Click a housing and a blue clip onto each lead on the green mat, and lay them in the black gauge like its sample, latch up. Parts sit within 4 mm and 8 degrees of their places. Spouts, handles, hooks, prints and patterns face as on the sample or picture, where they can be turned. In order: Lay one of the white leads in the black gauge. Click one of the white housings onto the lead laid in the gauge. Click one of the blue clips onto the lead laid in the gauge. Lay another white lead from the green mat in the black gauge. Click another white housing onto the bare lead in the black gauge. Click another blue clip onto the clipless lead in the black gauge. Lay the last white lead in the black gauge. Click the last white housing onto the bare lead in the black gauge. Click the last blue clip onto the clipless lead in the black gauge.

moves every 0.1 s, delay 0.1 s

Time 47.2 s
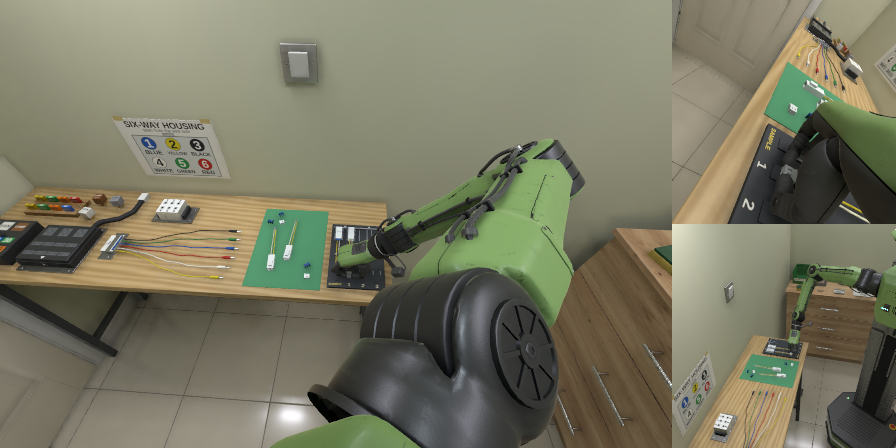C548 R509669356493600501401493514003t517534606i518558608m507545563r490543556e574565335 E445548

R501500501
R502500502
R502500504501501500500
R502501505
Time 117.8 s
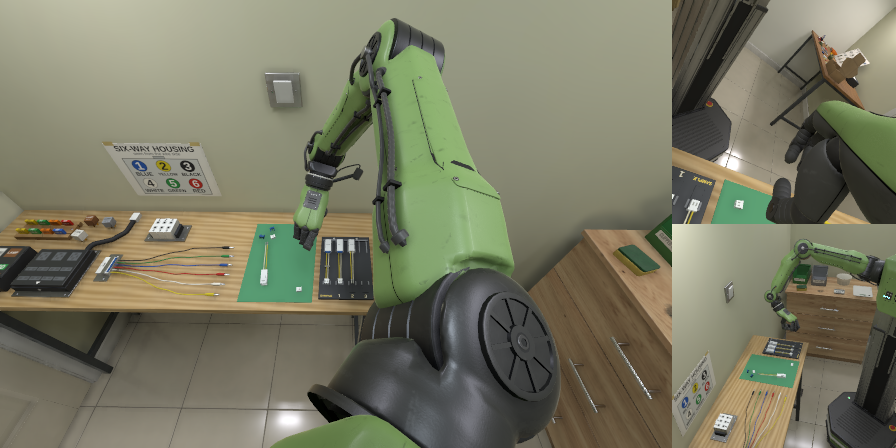C548 R483634360485599495482492402010t517529606i518565607m506543575r490540566e518532353 E445548

R478484488500484500500
R481486490500486500500
R486488492500489500500
R490491494500492501500
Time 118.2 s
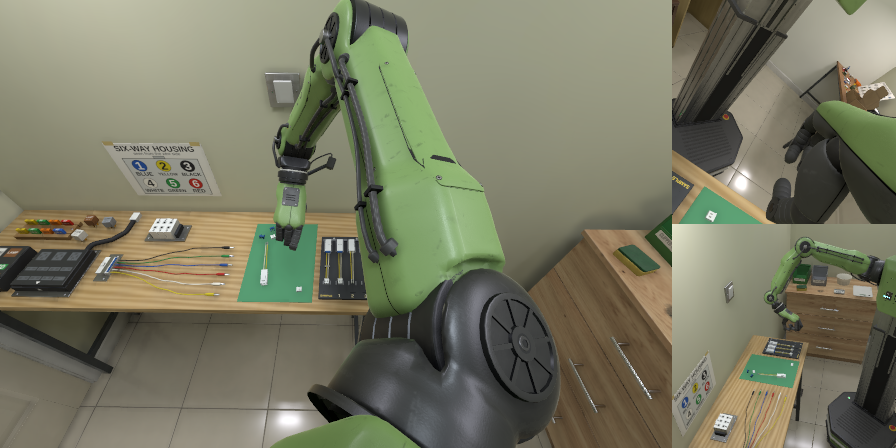C548 R475628355487599492503492400010t517529606i518565607m506543575r490540566e507527350 E445548

R495496497500495501500
hold
hold
hold
R500499499
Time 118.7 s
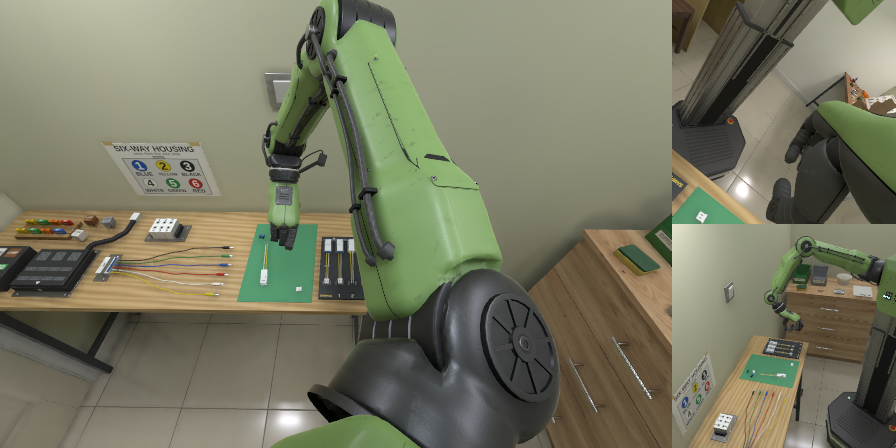C548 R473627354486599491507492401010t517529606i518565607m506543575r490540566e505526350 E445548

R500500499
R500503500e500504500
R500508500e500509500
R500514500e500514500
R500519500e500518500
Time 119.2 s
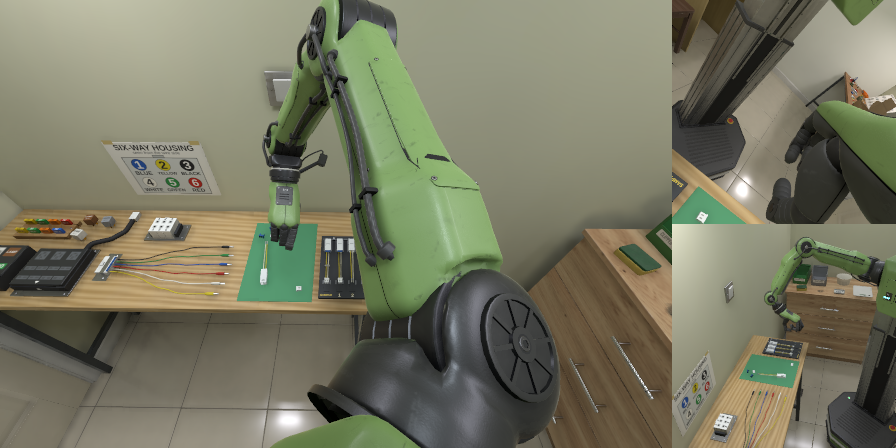C548 R474627354486599491507492401010t517529606i518565607m506543575r490540566e505527350 E445548

R499524500e499522500
R499526500e498524500
R499525500e499524500
R499524500e499523500
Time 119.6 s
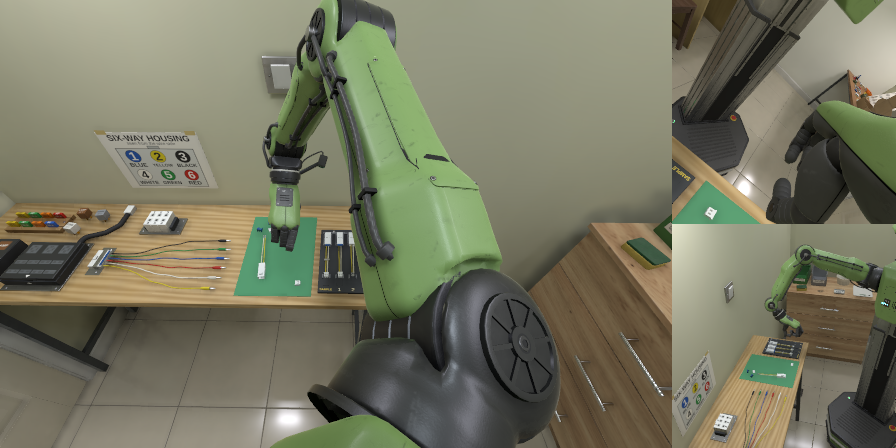C548 R474628354487599492507493401010t517529606i518565607m506543575r490540566e505528350 E445548

R499523500e500523500
R499524500e499523500
R499524500e500523500
R499523500e500523500
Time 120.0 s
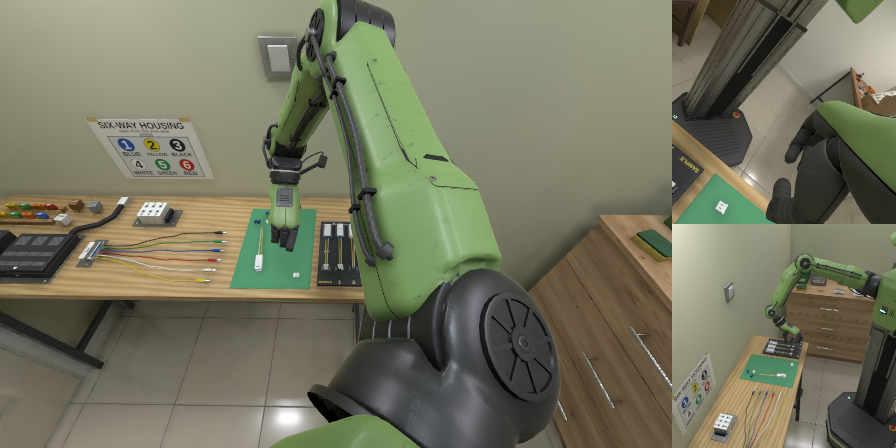C548 R474628354487599492507493401010t517529606i518565607m506543575r490540566e505528350 E445548

R499523500e500523500
R499523500e500523500
R499523500e500523500
R499522500e500522500
